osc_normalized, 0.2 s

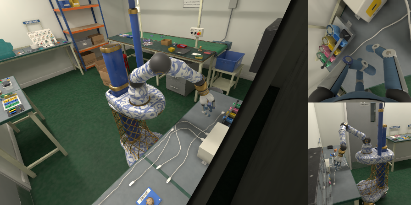R 514 230 100, 46 9 -88, -87 -16 -47, 39, tips 0 29 103, 23 13 147, -23 14 147. Base. Camera 724 -497 759, -56 54 -63, 73 68 -7

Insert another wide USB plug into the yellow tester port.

[0.014, 0.227, -0.017, 0.026, -0.048, 0.205, 0.46, 0.000, 0.000, 0.000, 0.000, 0.000, 0.000, 0.000, 0.000, 0.000, 0.000, 0.000, 0.000]
